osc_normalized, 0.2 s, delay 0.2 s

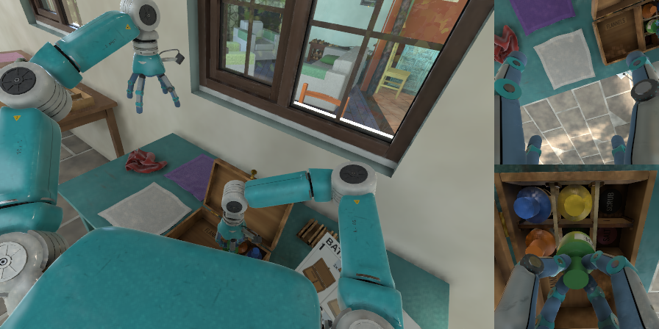R 339 -11 136, 0 1 -100, -34 94 1, 19, tips 0 -18 123, 17 0 123, 0 15 123, -16 0 123. L 500 282 506, 0 0 -100, 0 -100 0, 126, tips 0 73 123, 73 0 123, 0 -73 123, -73 0 123. Base. Camera -104 -91 811, 78 10 -61, 20 -97 10

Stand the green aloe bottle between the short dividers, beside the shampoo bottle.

[0.000, -0.001, -0.031, 0.000, 0.000, 0.000, 0.94, 0.000, 0.000, 0.000, 0.000, 0.000, 0.000, 0.000, 0.000, 0.000, 0.000, 0.000, 0.000, 0.000, 0.000, 0.000, 0.000, 0.000, 0.000, -1.00, 0.000, 0.000, 0.000, 0.000, 0.000, 0.000, 0.000, 0.000, 0.000, 0.000, 0.000, 0.000, 0.000, 0.000, 0.000]
